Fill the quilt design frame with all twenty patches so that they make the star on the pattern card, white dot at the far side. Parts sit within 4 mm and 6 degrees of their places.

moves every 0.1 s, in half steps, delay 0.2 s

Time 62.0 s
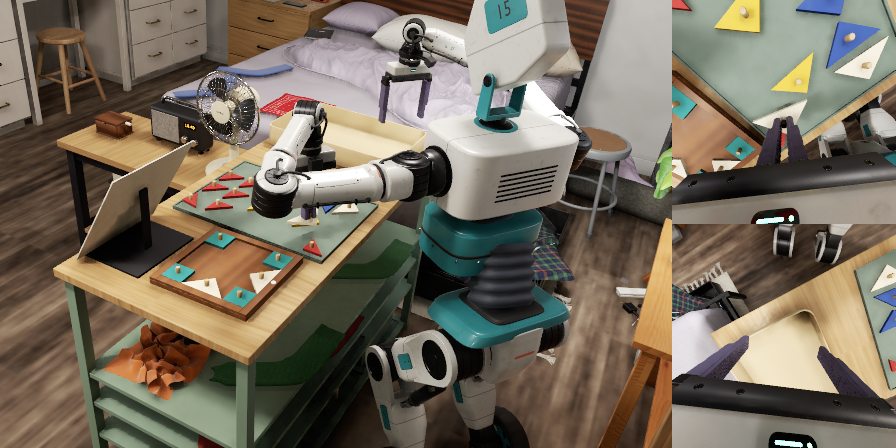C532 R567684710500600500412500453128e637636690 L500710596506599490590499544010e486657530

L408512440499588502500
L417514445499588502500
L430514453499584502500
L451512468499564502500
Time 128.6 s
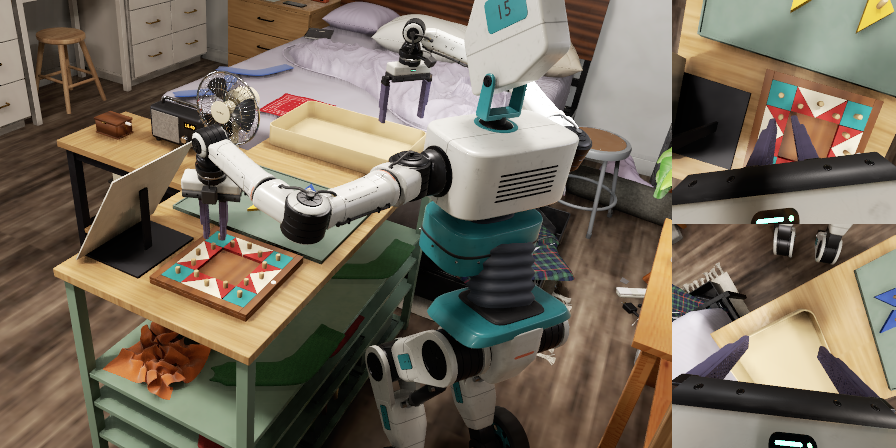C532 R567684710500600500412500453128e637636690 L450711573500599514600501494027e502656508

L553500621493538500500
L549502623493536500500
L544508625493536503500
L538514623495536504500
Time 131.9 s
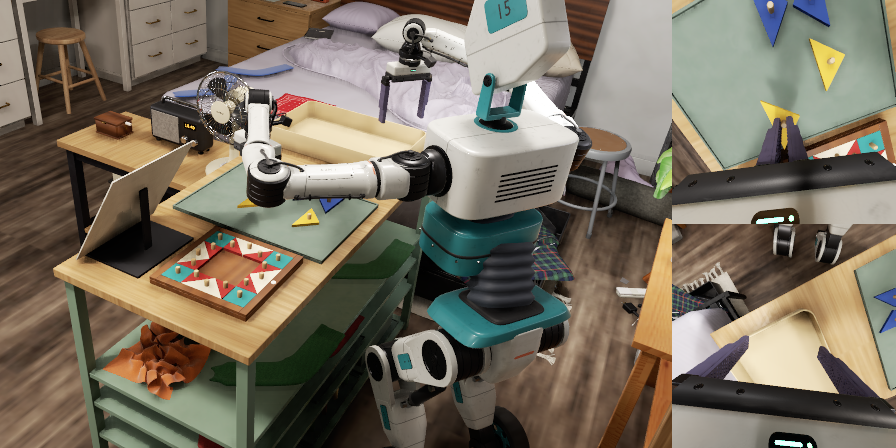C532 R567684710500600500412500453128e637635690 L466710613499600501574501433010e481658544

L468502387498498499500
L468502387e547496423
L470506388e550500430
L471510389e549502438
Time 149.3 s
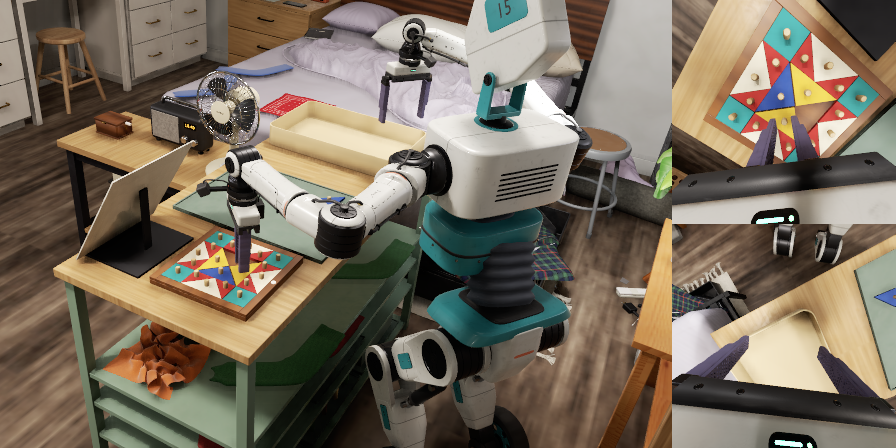C532 R567684710500600500412500453128e637635690 L467717551500600500466500594027e518654496

L542486577500522500500e461504526
L555496599501540498500e447504538
L561500612501556498500e431502556
L564502618500564500500e422504572
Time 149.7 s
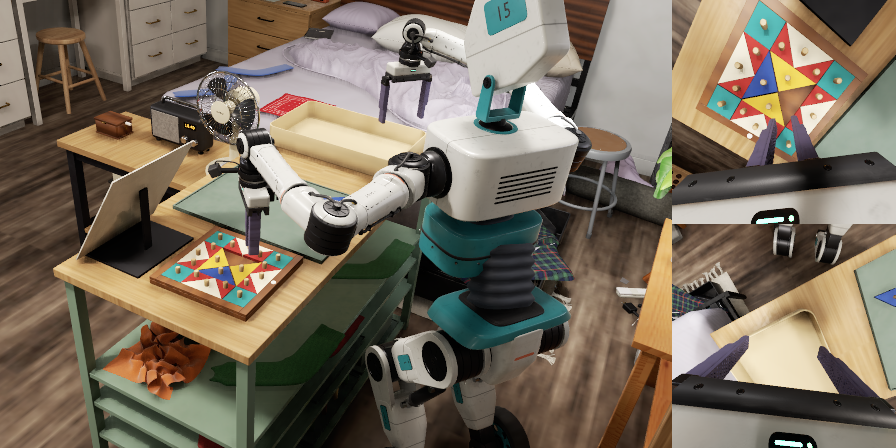C532 R567684710500600500412500453128e637636690 L473712563499600500474500596027e512655500

L566500619500564500500e419506584
L564498618501564498500
L564500618501566498500
L564500618501564498500
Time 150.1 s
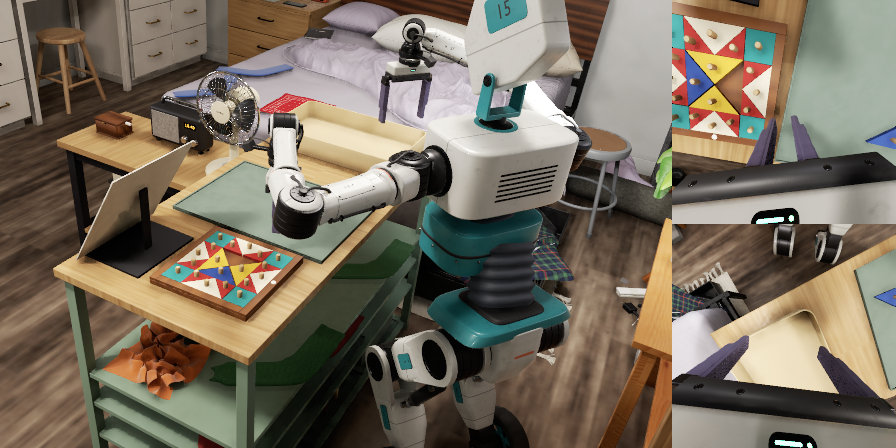C532 R567684710500600500412500453128e637635690 L486712588499600499519501598027e496656515

L564502618501564498500
L564508618503564499500
L564514618503564499500e478508641
L557516607503564499500
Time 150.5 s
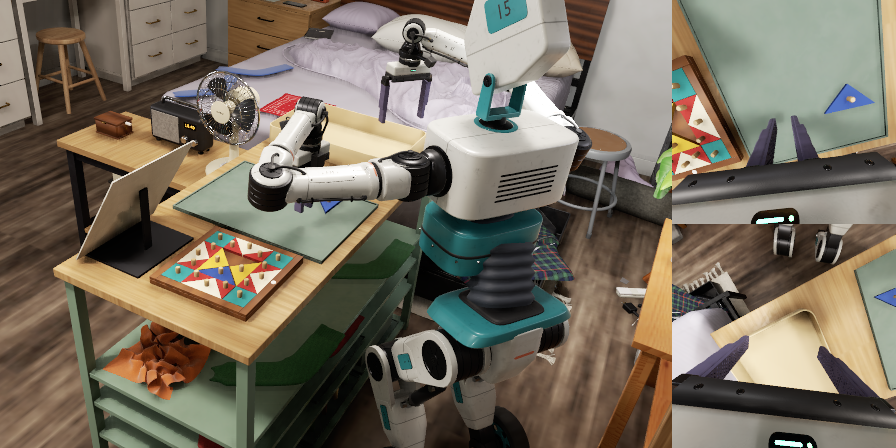C532 R567684710500600500412500453128e637635690 L500712614500600499563501577027e481658544

L547514589503562499500
L533514562501546498500
L519514537501528498500
L507508519503514499500
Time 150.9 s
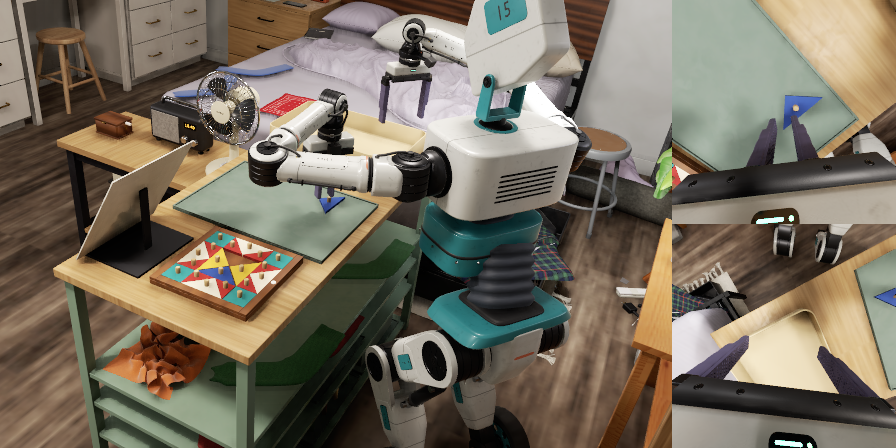C532 R567684710500600500412500453128e637636690 L513715637500600499592501539027e478660572

hold
hold
hold
L500518500
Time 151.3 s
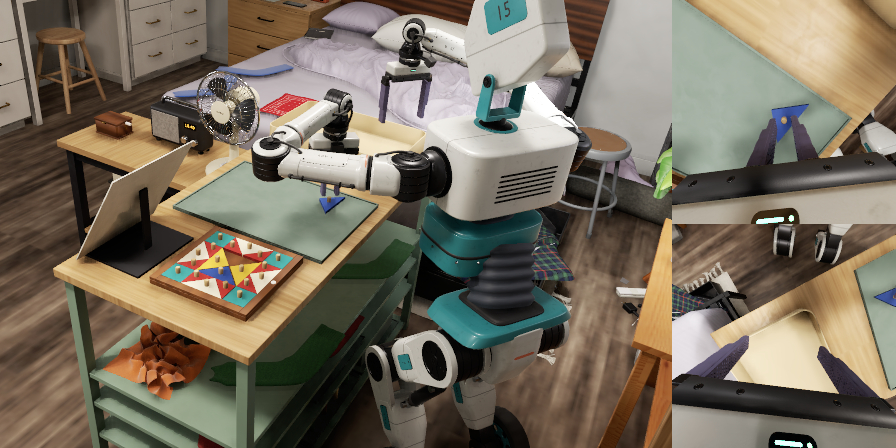C532 R567684710500600500412500453128e637636690 L515716642500600500597500526027e479661578

L501534498
L499528497
L500514500500500500473
L500506500
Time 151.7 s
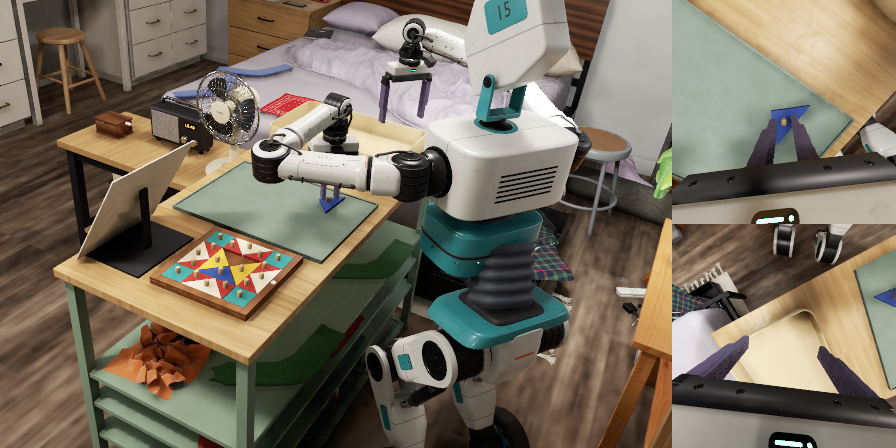C532 R567684710500600500412500453128e637636690 L515720642500600500597500526027e479663577

hold
hold
hold
hold
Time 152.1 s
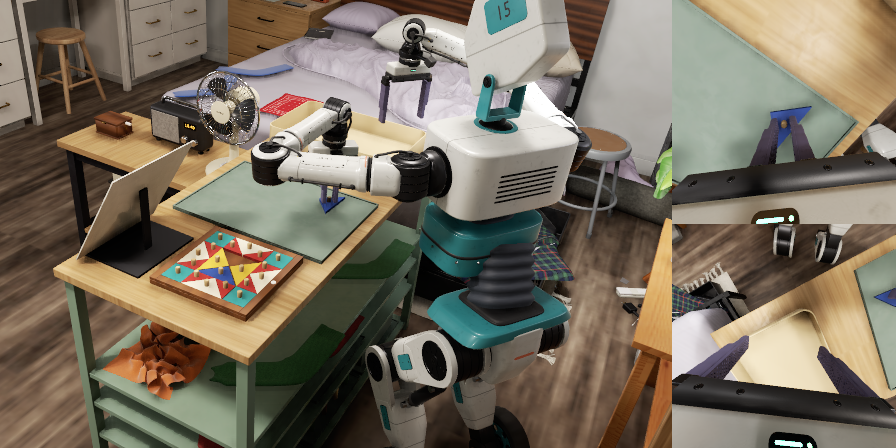C532 R567684710500600500412500453128e637636690 L515722642500600500597500526011e479664577

L500498500
L500486500
L498474499
L493464489
L484460476500498500500
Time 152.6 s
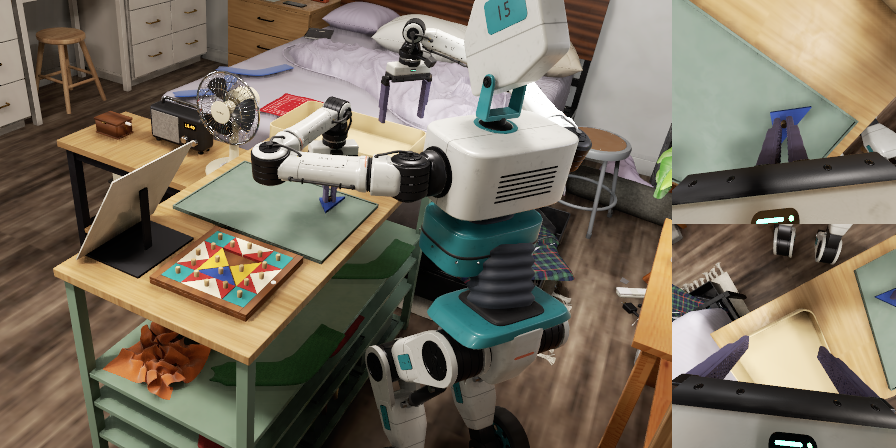C532 R567684710500600500412500453128e637636690 L515721642500600500597500526010e479663577

L470462454500490500500
L454470433500480500500
L441482413500460500500
L433492401498444499500
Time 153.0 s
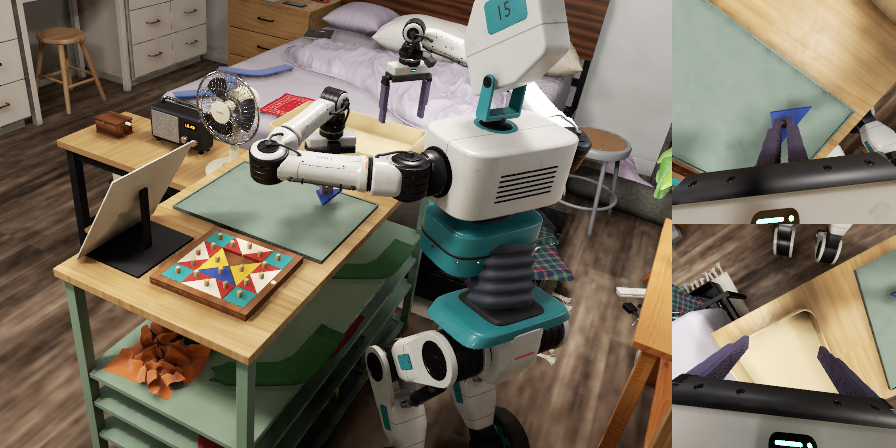C532 R567684710500600500412500453128e637636690 L512713636500600500596500529010e478660570

L430496395498438499500
L430498395497436501500
L429500396497434501500
L429500396497436501500
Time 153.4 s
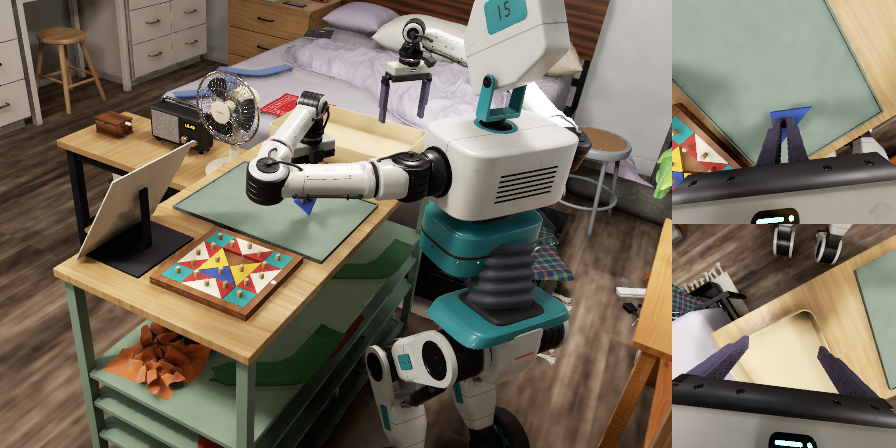C532 R567684710500600500412500453128e637636690 L498710615500600501578499562010e481658543

L429500396497436501500
L429502396499436502500e559490419
L429506396499436502500e559494430
L431510398500436500500e556494443
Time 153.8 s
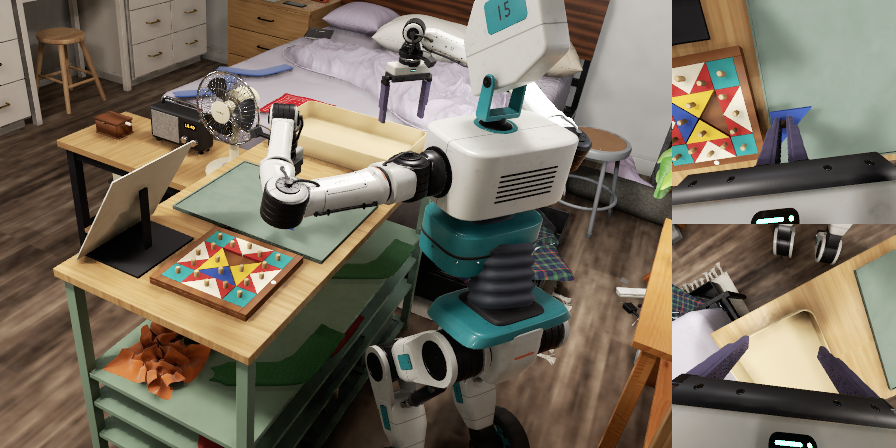C532 R567684710500600500412500453128e637636690 L482710593500600501539499592010e492656519

L439514407498436499500e546496455
L448512424499440502500e535498470
L462512447499454502500e519500484
L477510468497470501500e510500492
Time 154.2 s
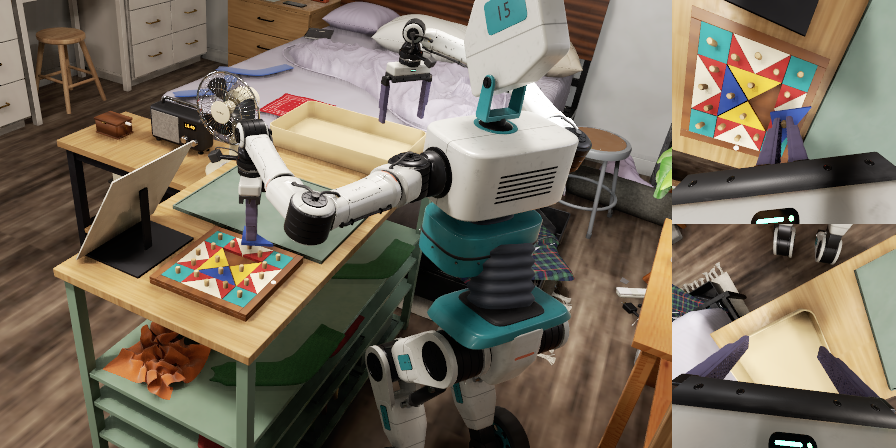C532 R567684710500600500412500453128e637636690 L468712570501600501490499600010e505655506

L489504487499486502500
hold
hold
hold
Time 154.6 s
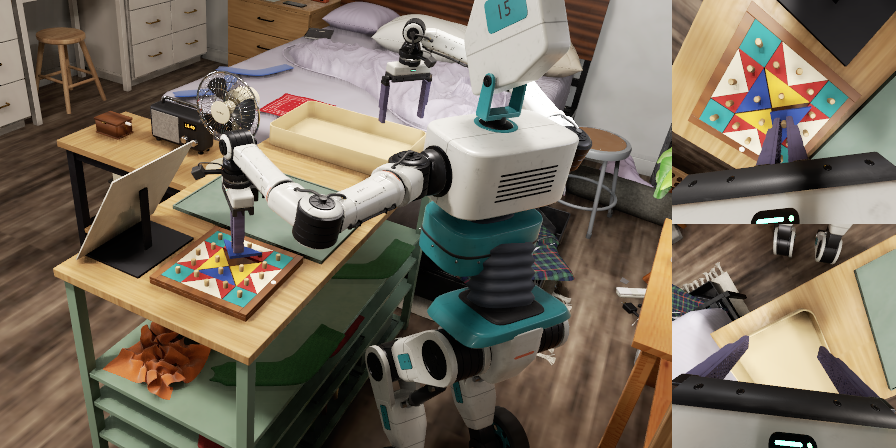C532 R567684710500600500412500453128e637636690 L462714562500600500466500594010e508654503

L501512503507502497500
L501522505513502494500
L501522503513500494500
L498518499510500495500
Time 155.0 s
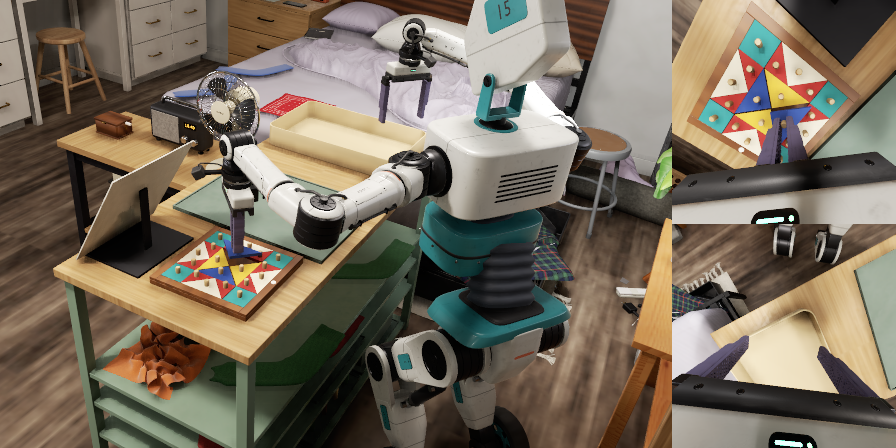C532 R567684710500600500412500453128e637636690 L462715562501600502467498594010e508655502

L498512496
L497506493
L498506496499500502500
L500506500496500502500
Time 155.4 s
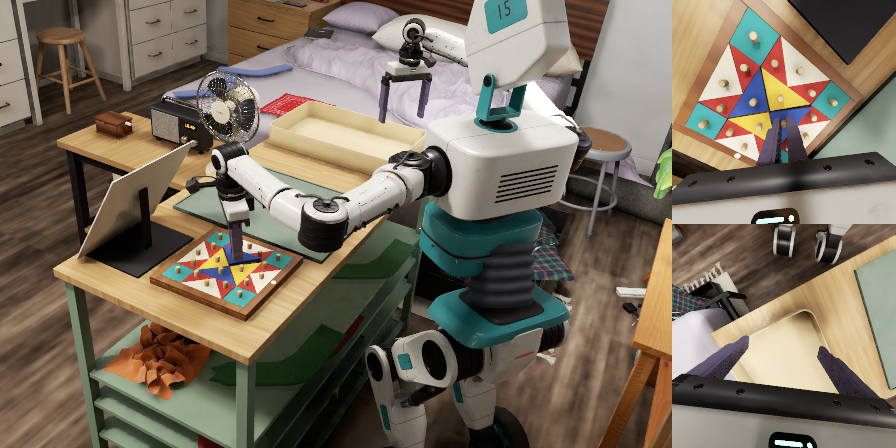C532 R567684710500600500412500453128e637636690 L462719562505599510466493594010e510655501

L501506503491500504500
L501506503487500506500
L501504503490500505500
L503502502493500503517
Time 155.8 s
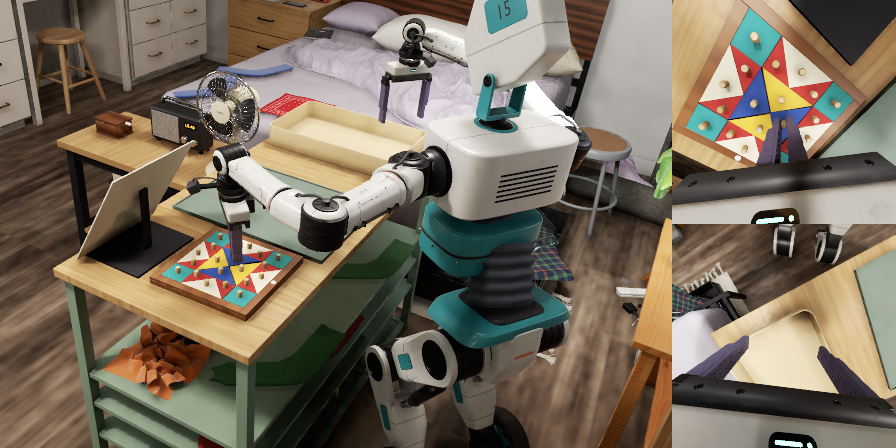C532 R567684710500600500412500453128e637636690 L462720562503600506467495594010e510655502

L502500501496500502500
L500500500
hold
hold
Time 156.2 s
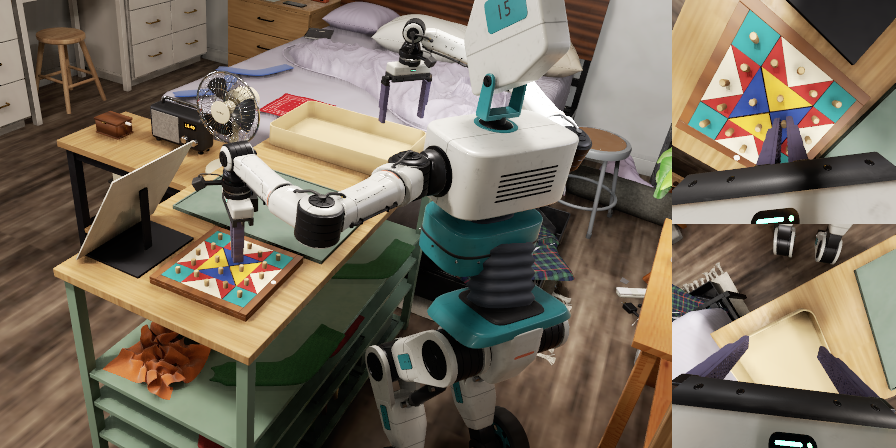C532 R567684710500600500412500453128e637636690 L462721563500600500467500594010e508654503

hold
L500498500
L500490500
L501476498
L502454497
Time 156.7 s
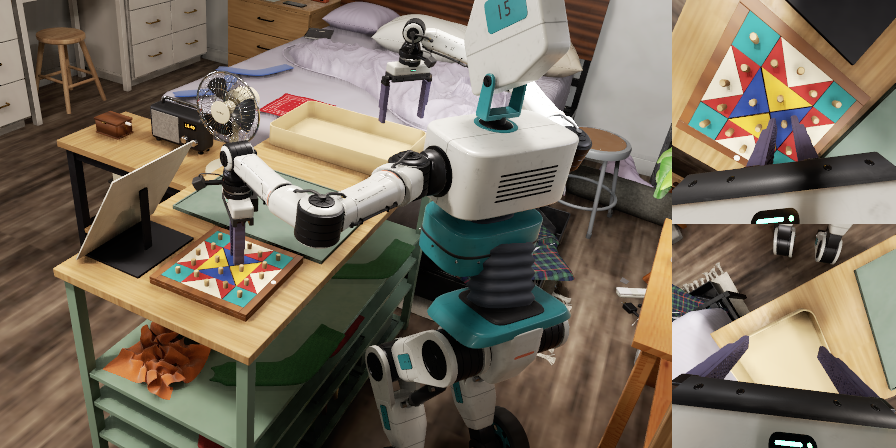C532 R567684710500600500412500453128e637636690 L462721562500600500467500594027e508654503

L505434496500500500540e495506504
L507418492498500499540e500492500
L510410487500500500540e504468500
L515414483498500499540e511456497
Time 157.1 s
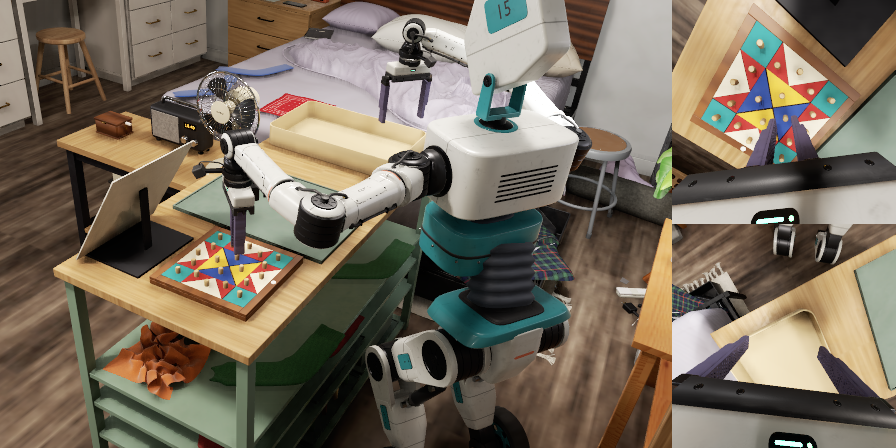C532 R567684710500600500412500453128e637635690 L463711562500600500467500594027e508654503

L514426485501500498540e513454498
L512448488501500498533e513464498
L507468492e507478500
L502486497e502490501
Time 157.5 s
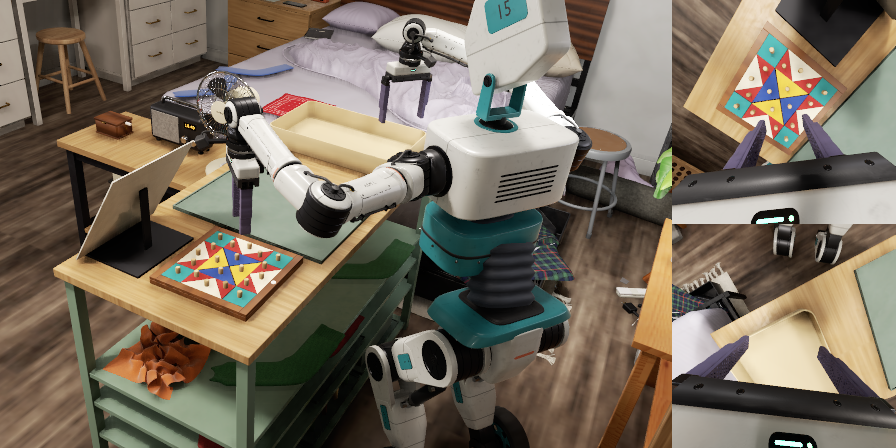C532 R567684710500600500412500453128e637635690 L465693559500600500467500594067e510646502

L501496498
hold
hold
hold
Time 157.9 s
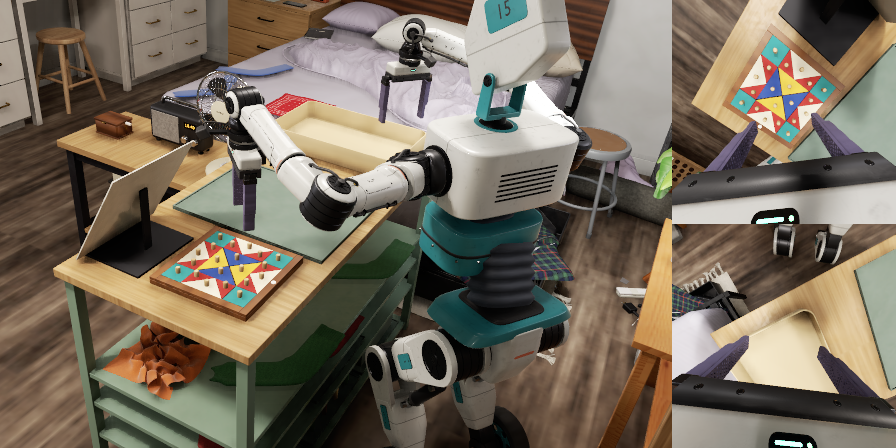C532 R567684710500600500412500453128e637635690 L466688558500600500467500594100e512643502

hold
hold
hold
hold
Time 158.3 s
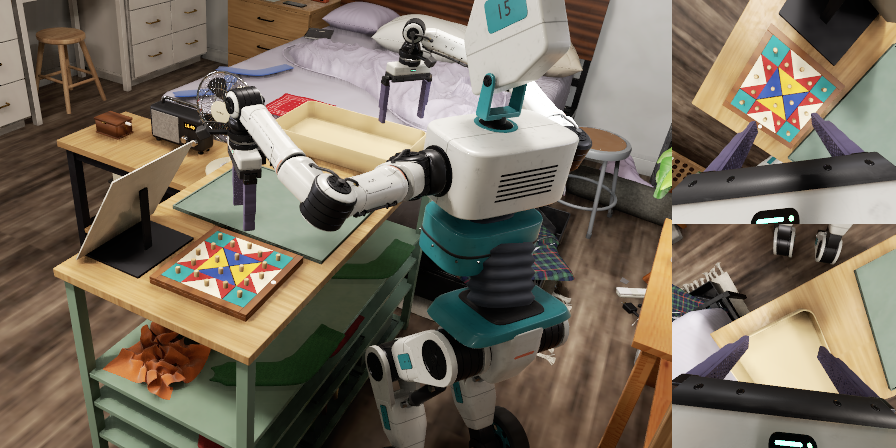C532 R567684710500600500412500453128e637635690 L466688558500600500467500594100e512643502

hold
hold
hold
hold
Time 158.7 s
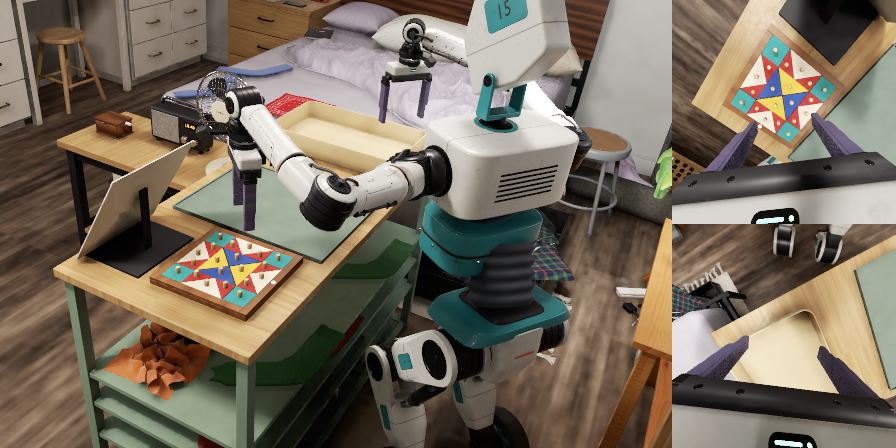C532 R567684710500600500412500453128e637635690 L466688558500600500467500594100e512643502

done
